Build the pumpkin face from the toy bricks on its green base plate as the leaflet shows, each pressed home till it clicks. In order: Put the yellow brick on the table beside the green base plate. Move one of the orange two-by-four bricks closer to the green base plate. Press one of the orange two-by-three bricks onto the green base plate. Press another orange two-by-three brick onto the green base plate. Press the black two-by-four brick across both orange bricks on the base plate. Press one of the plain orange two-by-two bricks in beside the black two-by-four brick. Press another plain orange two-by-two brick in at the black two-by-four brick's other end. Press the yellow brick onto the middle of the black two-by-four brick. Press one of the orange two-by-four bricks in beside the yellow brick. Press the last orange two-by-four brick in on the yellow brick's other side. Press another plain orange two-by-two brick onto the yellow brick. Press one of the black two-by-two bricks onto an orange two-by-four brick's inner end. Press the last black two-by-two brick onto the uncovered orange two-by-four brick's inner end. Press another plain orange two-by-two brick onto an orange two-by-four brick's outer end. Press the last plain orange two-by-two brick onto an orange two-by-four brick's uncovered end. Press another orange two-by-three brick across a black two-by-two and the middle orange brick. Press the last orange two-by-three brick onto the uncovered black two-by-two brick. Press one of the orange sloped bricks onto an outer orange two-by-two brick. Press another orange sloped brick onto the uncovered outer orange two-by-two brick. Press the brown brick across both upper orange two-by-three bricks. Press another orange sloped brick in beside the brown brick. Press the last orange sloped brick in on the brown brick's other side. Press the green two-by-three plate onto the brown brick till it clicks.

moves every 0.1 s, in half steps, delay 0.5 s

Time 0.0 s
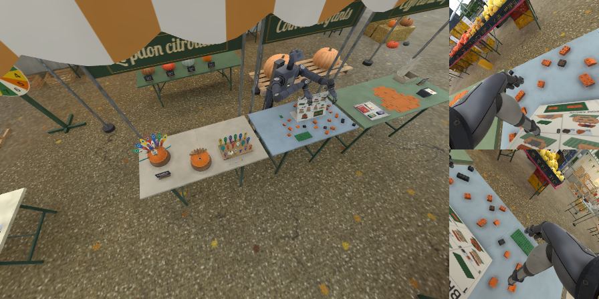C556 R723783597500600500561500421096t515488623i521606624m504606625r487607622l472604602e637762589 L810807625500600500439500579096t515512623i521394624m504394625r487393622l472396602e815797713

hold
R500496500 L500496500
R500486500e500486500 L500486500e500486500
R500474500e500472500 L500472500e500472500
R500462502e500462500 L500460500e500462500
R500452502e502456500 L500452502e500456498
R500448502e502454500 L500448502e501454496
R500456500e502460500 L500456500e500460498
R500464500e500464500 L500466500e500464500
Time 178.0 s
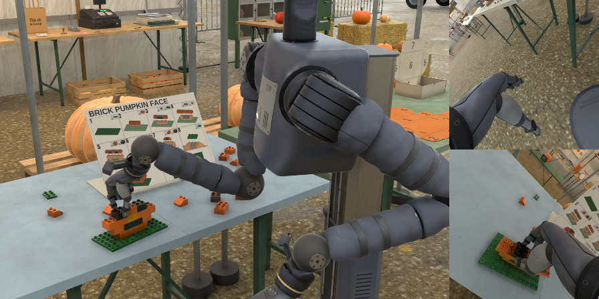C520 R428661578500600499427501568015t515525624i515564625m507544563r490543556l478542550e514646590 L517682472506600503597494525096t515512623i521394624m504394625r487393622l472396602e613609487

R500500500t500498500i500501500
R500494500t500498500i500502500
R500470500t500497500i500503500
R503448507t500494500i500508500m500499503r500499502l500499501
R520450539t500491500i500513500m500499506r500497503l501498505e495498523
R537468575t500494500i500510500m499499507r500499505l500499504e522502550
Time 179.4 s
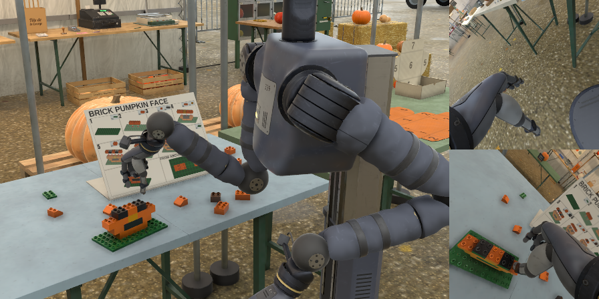C520 R438650599500600499427501568033t515513624i515580626m506543572r490541561l478539556e521646602 L517682472506600503597494525096t515512623i521394624m504394625r487393622l472396602e613609487

R566498618
R570500616r500499501
R575500612
R580500608
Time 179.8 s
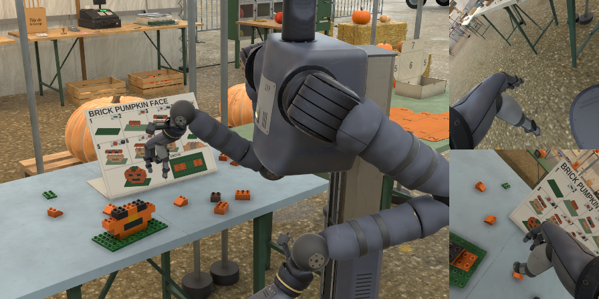C520 R452649627500600498426501568032t515514624i515580626m506543574r490541564l479539560e542640620 L517682472506600503597494525096t515512623i521394624m504394625r487393622l472396602e613609487

R583502606503502499500
R586504605
R586504605
R585502604
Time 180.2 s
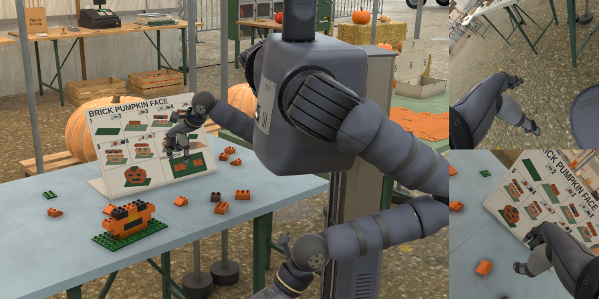C520 R464649649500600498426501568032t515514624i515580626m506543574r490541565l479539560e555634625 L517682472506600503597494525096t515512623i521394624m504394625r487393622l472396602e613609487

R581504606
R574508609502502501500
R562516616
R546522622
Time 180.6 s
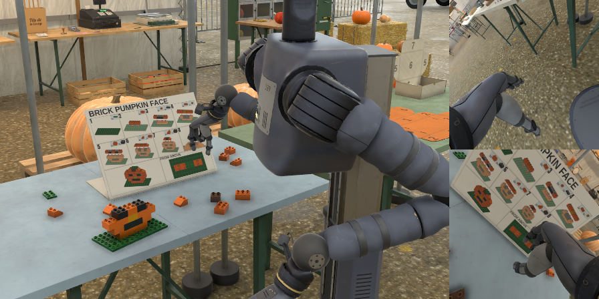C520 R484649675501600499427501568032t515514624i515580626m506543574r490540566l479539560e572623626 L517682472506600503597494525096t515512623i521394624m504394625r487393622l472396602e613609487

R529530627
R514536627
R502538624
R496540618
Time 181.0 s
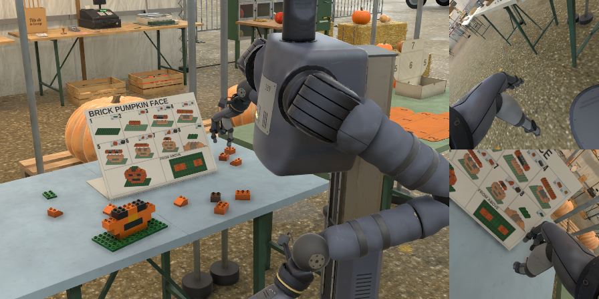C520 R500650698500600499427500569032t515514624i515580626m506543574r490540566l479539560e576616631 L517682472506600503597494525096t515512623i521394624m504394625r487393622l472396602e613609487

R494540604
R493540587503502499500
R495540559
R497540534
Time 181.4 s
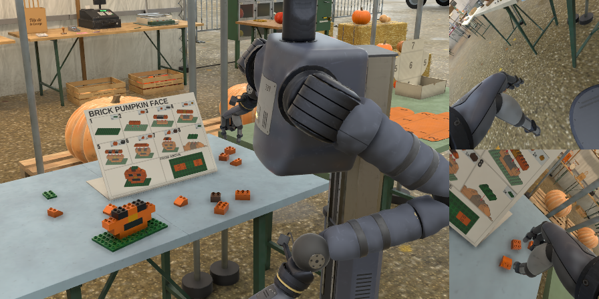C520 R506656722500600499427500569032t515514624i515580626m506543574r490540566l479539560e570613642 L517682472506600503597494525096t515512623i521394624m504394625r487393622l472396602e613609487

R497526515
hold
hold
hold
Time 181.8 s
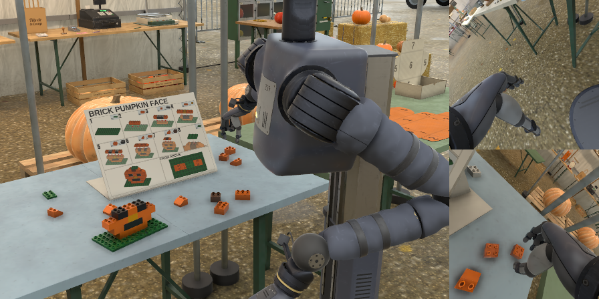C520 R505664744499600499428500569032t515514624i515580626m506543574r490540566l479539560e554609656 L517682472506600503597494525096t515512623i521394624m504394625r487393622l472396602e613609487

R499516497500498500500t500505500i500494499
R501530496
R501532496500498500500t500505500i500494500
R499526497t500504500i500496500
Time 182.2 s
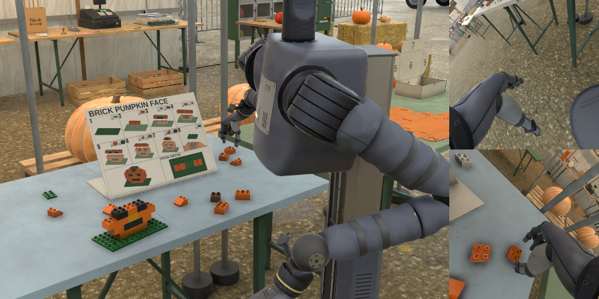C520 R505670749500600500428500569032t515514624i515580626m506543574r490540566l479539560e547609660 L517682472506600503597494525096t515512623i521394624m504394625r487393622l472396602e613609487

R498516499t500504500i500495500
R500506500t500504500i500495500
Rt500504500i500495500
Rt500504500i500495500
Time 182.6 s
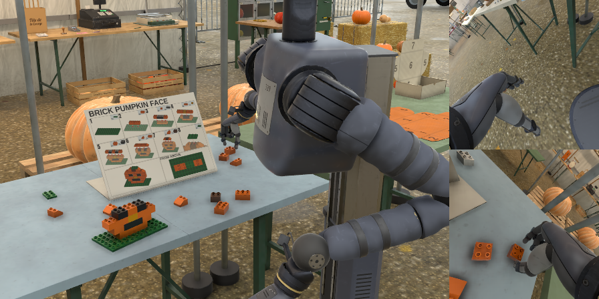C520 R505673749500600500427500569027t515518624i515575625m506543574r490540566l479539560e546610659 L517682472506600503597494525096t515512623i521394624m504394625r487393622l472396602e613609487

Rt500505500i500495500
Rt501512497i502487497m500500499r500500499l500500499
Rt502525492i504475491m500500497r500500497l500500497
R500496500t504536485i506466484m500500497
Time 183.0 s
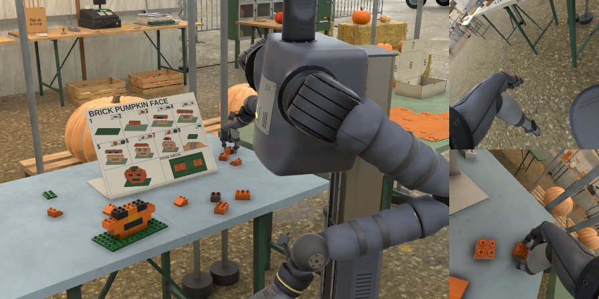C520 R505677748500600500427500568018t515523624i515569625m506543574r490540566l479539560e544611659 L517682472506600503597494525096t515512623i521394624m504394625r487393622l472396602e613609487

R500472500t504535486m500500497r500500497l501500497
R499446497t504536485i506465483m500500497r500500497l501501497
R498436467m500500497r500500497
R495438432i506465484m500500497r500500497l500500498
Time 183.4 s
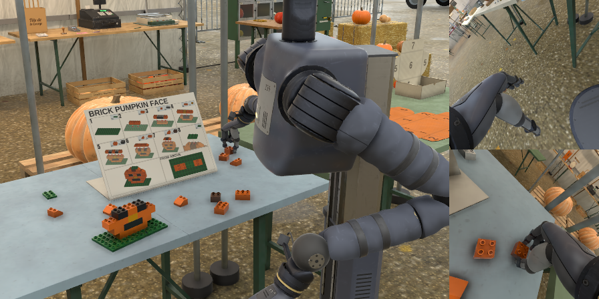C520 R505676748500600500427500568014t515526624i515567626m506543572r490540564l479539559e544611659 L517682472506600503597494525096t515512623i521394624m504394625r487393622l472396602e613609487

R494440400m500500497r500501497l500500498
R491440384
R490444374m500500497l500501498
R487446371m500501498r499501499
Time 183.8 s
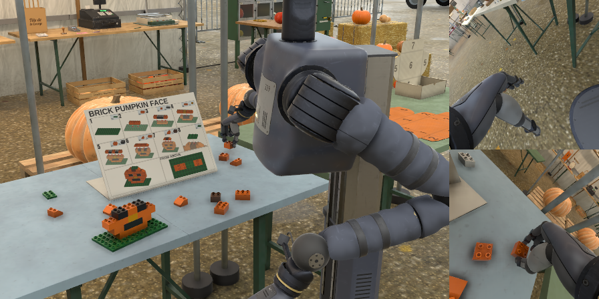C520 R504668746500600500427500568013t515527624i516566625m506543568r490540561l479540555e551610657 L517682472506600503597494525096t515512623i521394624m504394625r487393622l472396602e613609487

R479454369e538524432
R470464368e515540431
R459478370m500501499r500501499l500501499e505540438
R448492372e504526455
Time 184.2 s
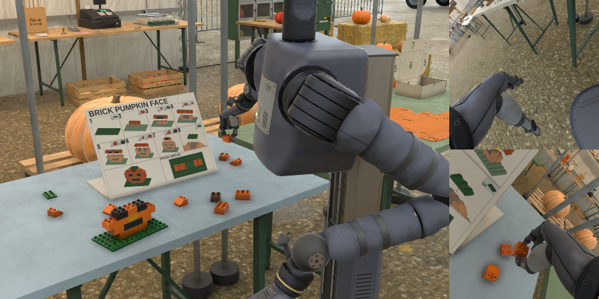C520 R503656726500600501427499568013t515527624i515566625m506543566r491541558l479540553e565612647 L517682472506600503597494525096t515512623i521394624m504394625r487393622l472396602e613609487

R436508376e496522466
R430520381498498499500
R426526384
R425526385e470530487
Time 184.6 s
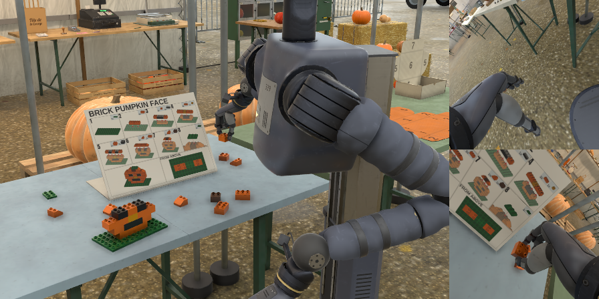C520 R498647696500600501427499569014t515527624i515566625m506544564r490541557l478541552e575618629 L517682472506600503597494525096t515512623i521394624m504394625r487393622l472396602e613609487

R425522385e475512512
R429518383e466512526
R433512381e448530513
R434504379e427546490
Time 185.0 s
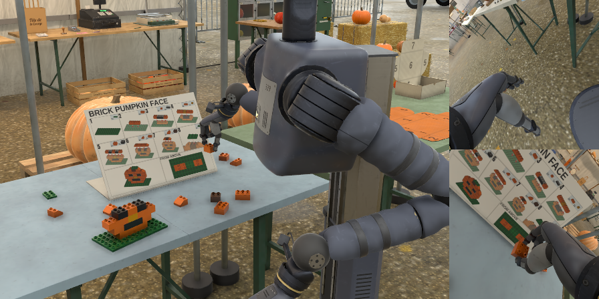C520 R486649673500600501427500568014t515527624i515566625m506545563r490542556l478541551e574623624 L517682472506600503597494525096t515512623i521394624m504394625r487393622l472396602e613609487

R433494376e412554473
R436488376e403554465
R441484379
R443482380e396538462
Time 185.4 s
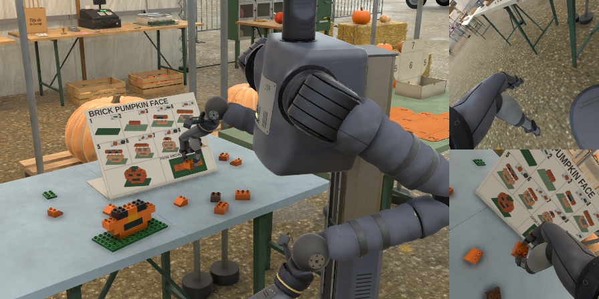C520 R469654645500600501427500568014t515527624i515566625m506545563r490542556l478541551e564630624 L517682472506600503597494525096t515512623i521394624m504394625r487393622l472396602e613609487

R448486391e399524479
R455492405e415516477
R467506430
R479520452
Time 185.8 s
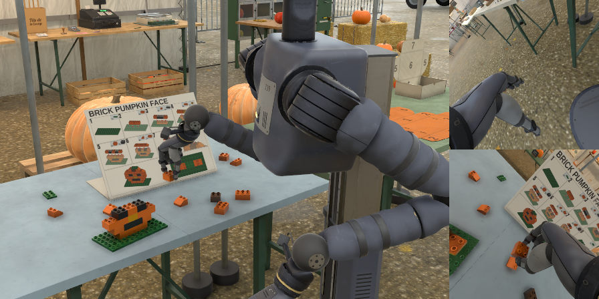C520 R457652622500600501427499568014t515527624i515566625m506545563r490542556l478541551e549638619 L517682472506600503597494525096t515512623i521394624m504394625r487393622l472396602e613609487

R491518475
R498508492
hold
hold
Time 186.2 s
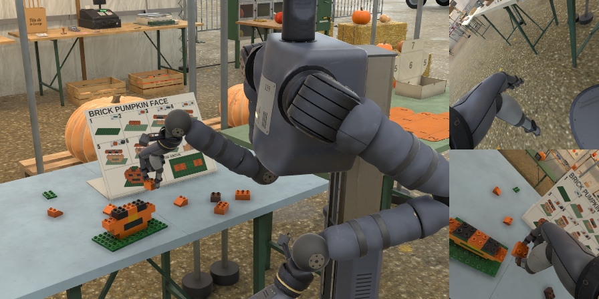C520 R446650600500600501427499568014t515527624i515566625m507545563r490542556l478541551e529644613 L517682472506600503597494525096t515512623i521394624m504394625r487393622l472396602e613609487

R502508501499498502500
R504518501498496503500
R503524502e522496517
R502524501e512494522
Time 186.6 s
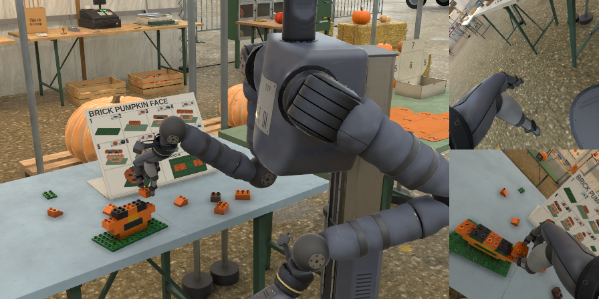C520 R445653596500600501427500568014t515527624i515566625m506545563r490542556l478541551e526645609 L517682472506600503597494525096t515512623i521394624m504394625r487393622l472396602e613609487

R498520499e507496514
R498516499e504498505
R498512499
R500508500
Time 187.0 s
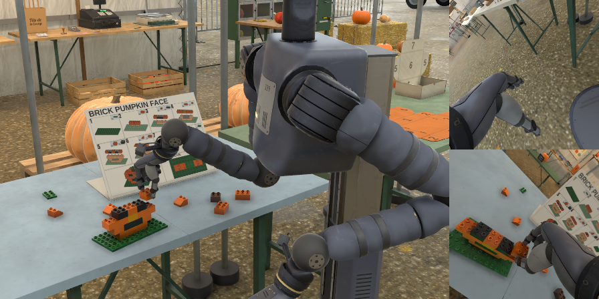C520 R445655596499600500425500567014t515527624i515566625m506545563r490542556l478541551e528645609 L517682472506600503597494525096t515512623i521394624m504394625r487393622l472396602e613609487

R500508500
R500510500
R500510500
R500512500
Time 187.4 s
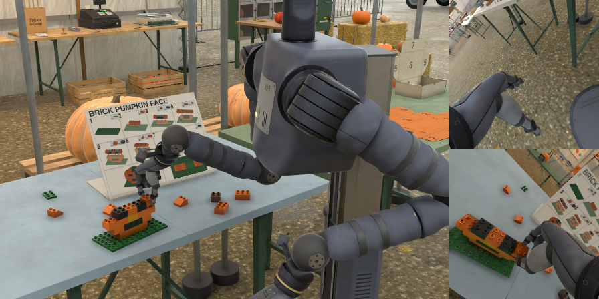C520 R445659596499600499425500567014t515527624i515566625m506545563r490542556l478541551e530644612 L517682472506600503597494525096t515512623i521394624m504394625r487393622l472396602e613609487

hold
hold
R500508500
hold
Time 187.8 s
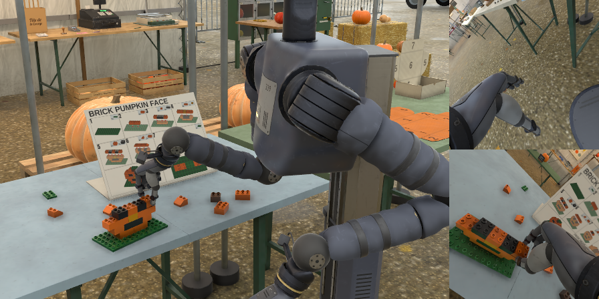C520 R445660596498600499425499567014t515527624i515566625m506545563r490542556l478541551e531644613 L517682472506600503597494525096t515512623i521394624m504394625r487393622l472396602e613609487

hold
hold
R500510500
R500512500
R500514500
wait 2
R500506500
R500504500
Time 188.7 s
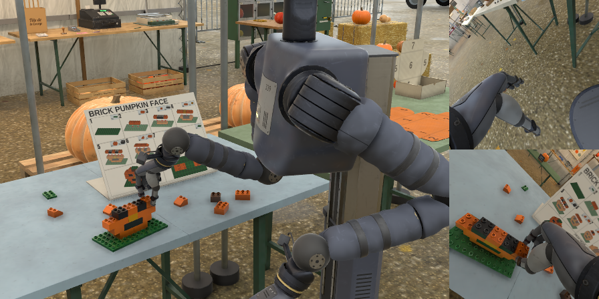C520 R445661596498600499426499567014t515527624i515566625m507545563r490542556l478541551e531644613 L517682472506600503597494525096t515512623i521394624m504394625r487393622l472396602e613609487

R500504500
hold
hold
R500502500t501519495i503481494
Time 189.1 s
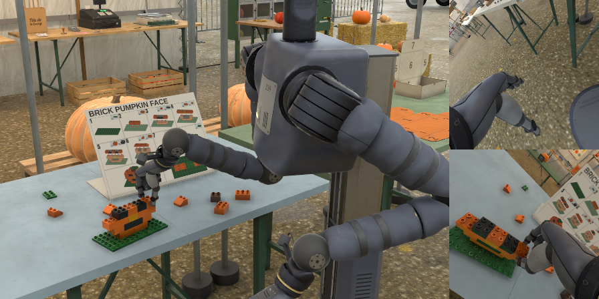C520 R445661596498600499426499567014t515527624i515566625m506545563r490542556l478541551e531644613 L517682472506600503597494525096t515512623i521394624m504394625r487393622l472396602e613609487

R500500500t500499500i500499500
R500498500t500499500i500501500
R500494500t500498500i500502500
R500470500t500497500i500503500
R503448507t500493500i500507500m500499503r500499502l500499501
R515450543t500489500i500511500m500499507l501497503
R530466585500498500500t500492500i500508500m500498507r500499506l501498505e533482558
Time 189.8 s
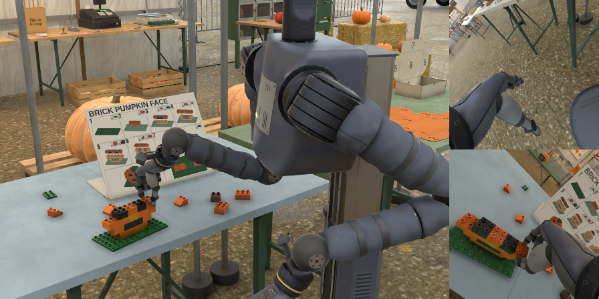C520 R445661596499600499425499567017t515525624i515568626m506545563r490542556l478541551e531644612 L517682472506600503597494525096t515512623i521394624m504394625r487393622l472396602e613609487

R542482614500496500500t500496500m500500506r500499504e569468577
R547490627500494500500m500500505
R550492631500492500500r500500502l500500502
R548492630500492500500t500501500r500500502
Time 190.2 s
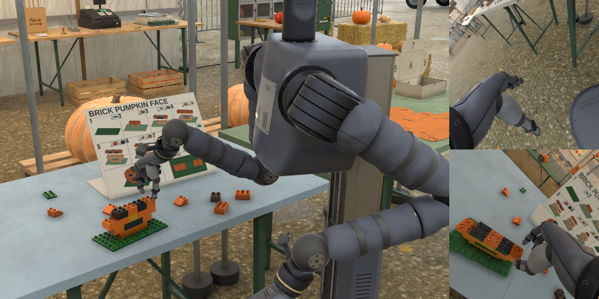C520 R445653597499600499425500567025t515519625i515574626m506544565r490541557l478541552e528644612 L517682472506600503597494525096t515512623i521394624m504394625r487393622l472396602e613609487

R547494632502492501500r500500502l500500502
R549494633503492499500r500500502
R551494632501492498500r500500502l500500502
R555496630500490500500r500500502
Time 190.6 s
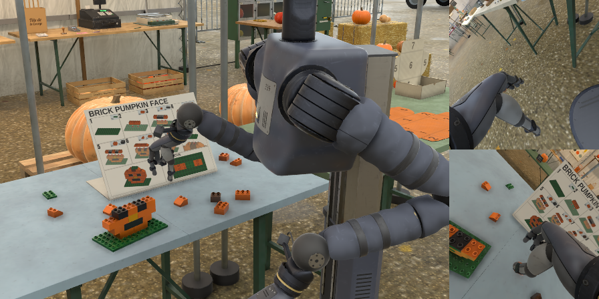C520 R454650621499600499423500564033t515513625i515579626m506543573r490540562l479539556e541638625 L517682472506600503597494525096t515512623i521394624m504394625r487393622l472396602e613609487

R564498624502490501500
R577500616502490501500e555464486
R592504604502488501500e540492462
R603508595500486500500e527510453
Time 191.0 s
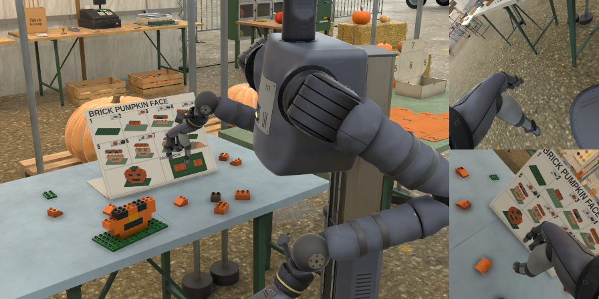C520 R464648649500600499419500559032t515514625i515579626m506543574r490540565l478539558e560626635 L517682472506600503597494525096t515512623i521394624m504394625r487393622l472396602e613609487

R608512586501486498500e521508461
R607516585501486498500e507510476
R592524597503486499500e494502506
R565534608500486500500e480492542
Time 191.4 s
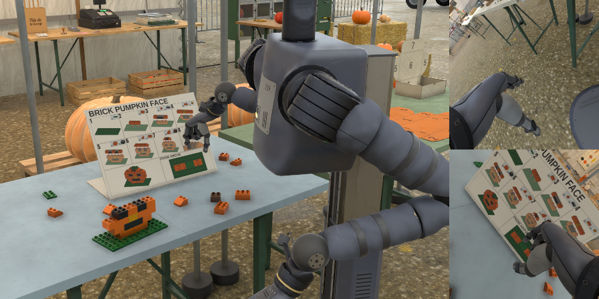C520 R481648678499600499414500551032t515514625i515579626m506543574r490540566l478539560e574615635 L517682472506600503597494525096t515512623i521394624m504394625r487393622l472396602e613609487

R522542618501486498500
R486548618501486498500
R468550603501488498500
R464548584503492499500
